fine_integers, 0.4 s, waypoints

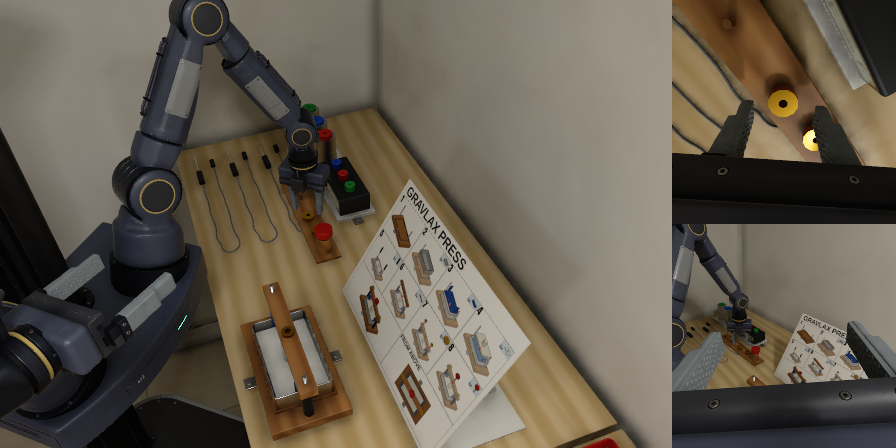R 357 -174 497, 14 99 -7, 97 -13 19, 110. L 268 478 52, 0 0 -100, 100 1 0, 53. Base. Camera 774 -526 993, -30 68 -67, 93 36 -5
35718,-17416,49688,-12796,-13430,-14080,11000,26807,47801,5160,22107,22306,-59,5265,0,0,0

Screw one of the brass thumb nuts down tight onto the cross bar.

35726,-17417,49732,-12783,-13433,-14090,11000,26807,47801,2360,22111,22328,31,5264,20,-5,-11
